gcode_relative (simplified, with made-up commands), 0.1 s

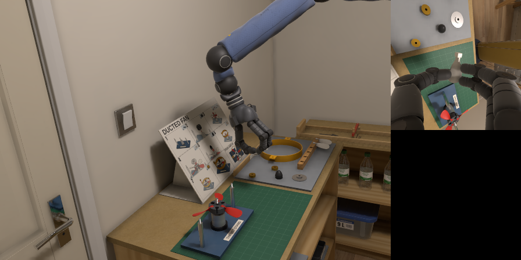R 699 -334 155, -43 9 -90, -84 33 43, 15, tips 0 -21 159, 15 17 160, -15 17 160. Base. Camera 359 820 705, 42 -84 -35, -91 -41 -10

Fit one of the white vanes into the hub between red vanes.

G91 G1 X11.9 Y26.3 Z0.3 A0.2 B-0.5 C-8.1 S0.7
